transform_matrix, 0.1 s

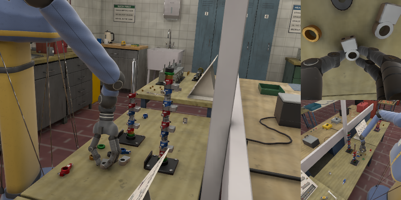R 491 -591 28, -2 -24 -97, 94 -34 7, 24, tips 0 -23 176, 15 25 178, -15 22 178. Base. Camera 650 -1614 602, 2 96 -28, 100 -1 6
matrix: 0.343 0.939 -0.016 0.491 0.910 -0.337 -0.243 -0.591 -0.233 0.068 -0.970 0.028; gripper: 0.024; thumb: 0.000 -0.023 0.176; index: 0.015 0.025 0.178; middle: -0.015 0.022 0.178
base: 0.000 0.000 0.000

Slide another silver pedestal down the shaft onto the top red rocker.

matrix: 0.327 0.945 -0.013 0.492 0.916 -0.320 -0.242 -0.590 -0.233 0.068 -0.970 0.042; gripper: 0.009; thumb: 0.000 -0.016 0.174; index: 0.015 0.019 0.177; middle: -0.015 0.019 0.177
